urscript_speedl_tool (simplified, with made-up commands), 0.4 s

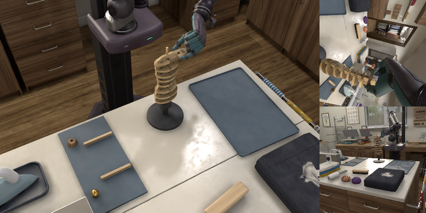R 78 752 901, -78 47 -40, 47 2 -88, 20, tips 15 23 125, 14 73 125, 6 45 63, -10 43 56, -22 42 51. Base. Camera 1950, 1 75 66, 100 -1 0

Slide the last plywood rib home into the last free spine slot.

speedl(in_tool([0.000, 0.000, 0.000, 0.00, 0.00, 0.00]), a=5)
rq_move(168)
set_thumb([0.000, -0.022, 0.001])
set_index([0.000, 0.017, 0.001])
set_middle([0.000, 0.000, 0.015])
set_ring([0.000, -0.005, 0.015])
set_little([-0.002, -0.003, 0.006])
set_base([0.000, 0.000, 0.000])
